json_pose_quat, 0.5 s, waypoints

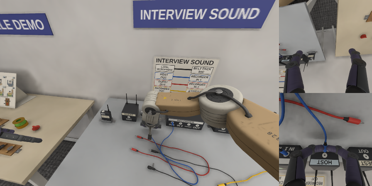R 547 -111 36, 46 -12 -88, 25 97 0, 5, tips 0 -12 130, 0 10 131. L 410 422 198, 47 -17 -87, 35 94 0, 126, tips 0 75 146, 0 -74 147. Base. Head -5 32. Camera 110 -5 561, 84 -7 -53, -9 -100 0
{"right": {"position": [0.547, -0.111, 0.036], "rotation": [0.242, 0.122, 0.962, -0.029], "gripper": 0.005, "thumb": [0.000, -0.012, 0.130], "index": [0.000, 0.010, 0.131]}, "left": {"position": [0.410, 0.422, 0.198], "rotation": [0.253, 0.170, 0.951, -0.046], "gripper": 0.126, "thumb": [0.000, 0.075, 0.146], "index": [0.000, -0.074, 0.147]}, "base": [0.000, 0.000, 0.000], "head": [-0.087, 0.558]}

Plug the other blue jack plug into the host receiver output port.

{"right": {"position": [0.562, -0.115, 0.035], "rotation": [0.203, 0.124, 0.971, -0.025], "gripper": 0.000, "thumb": [0.000, -0.003, 0.125], "index": [0.000, -0.004, 0.123]}}
